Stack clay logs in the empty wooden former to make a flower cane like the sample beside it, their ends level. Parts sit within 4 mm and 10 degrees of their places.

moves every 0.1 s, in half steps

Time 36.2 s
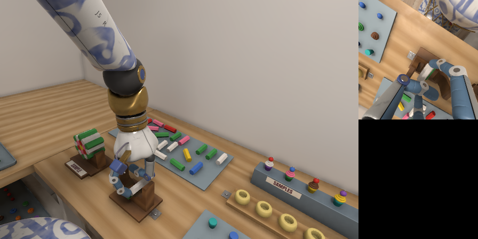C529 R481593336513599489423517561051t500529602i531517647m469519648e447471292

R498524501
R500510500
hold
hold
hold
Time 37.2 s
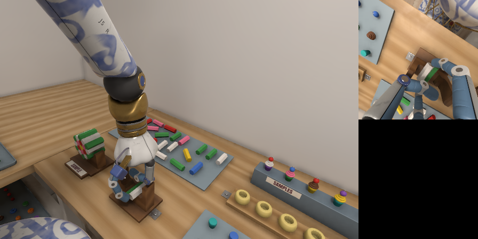C529 R481595337513599489423517561058t500528602i535520647m465521648e448472294

Ri501501499m499499499
Rm500499499
hold
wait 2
R500482500
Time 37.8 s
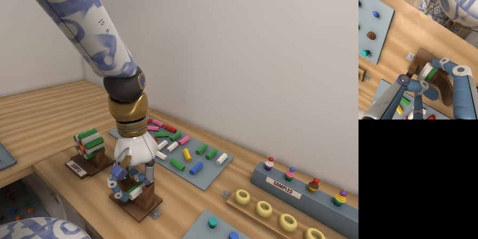C529 R481595337513599489423517561058t500528602i536521646m465520647e448472294

R498460507500498500500
R491442530500492500500
R484438558500484500500
R476448591500470500500
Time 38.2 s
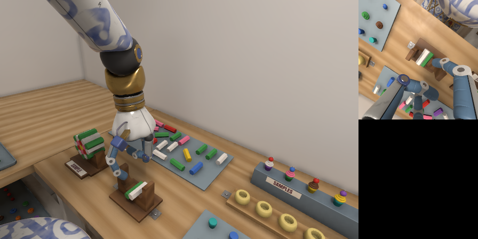C529 R478583345514599491418517554058t500529602i536521646m465520647e445471290

R471464612500458500500
R468480623500452500500
R467490626500450500500
R465498626500450500500
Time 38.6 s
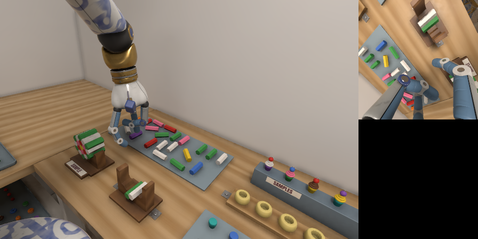C529 R471579371516599495404517522058t500528602i536521646m465520647e446474303

R463504627502450499500
R463510627502450499500
R465514624502450499500e498548581
R464522622502452499500
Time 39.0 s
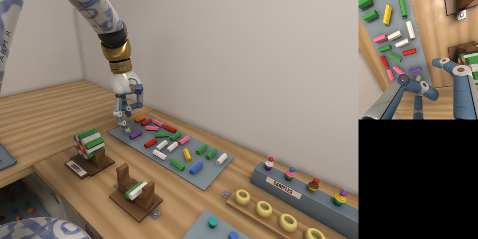C529 R463581398517599501402517487058t500529602i536521646m465520647e447483320

R466530615502458499500
R472540596503468501500
R480548570504480501500
R487548543
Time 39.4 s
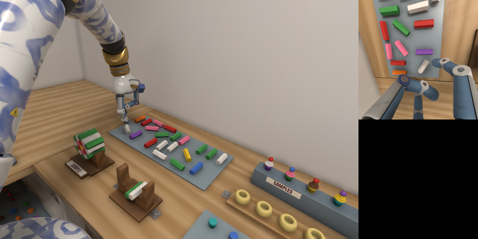C529 R457590416516599505407517468058t500528602i536521646m465520647e447496336

R494544519
R500530506
R503516501
R502506499
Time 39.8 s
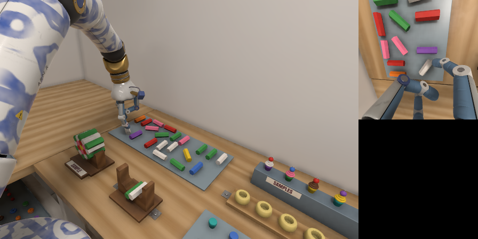C529 R457595418516598506407517468058t500528602i536521646m465520647e447500339

R499502498500498500500
hold
R500500500
R502502499
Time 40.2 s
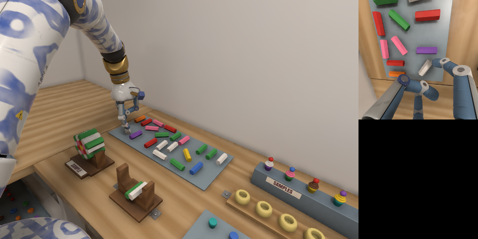C529 R457595418516598506407517467058t500529602i536521646m465520647e447500339

R500512500
R500524500
R501530502
R500526500
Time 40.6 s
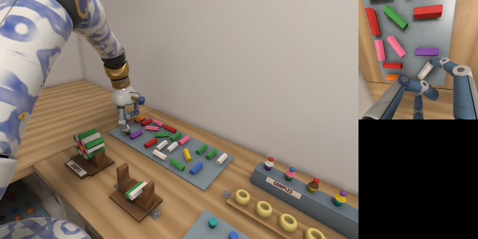C529 R457600418516598506407517467058t500528602i536521646m465520647e447502340

R500520500
R500512500
hold
hold
R500500500
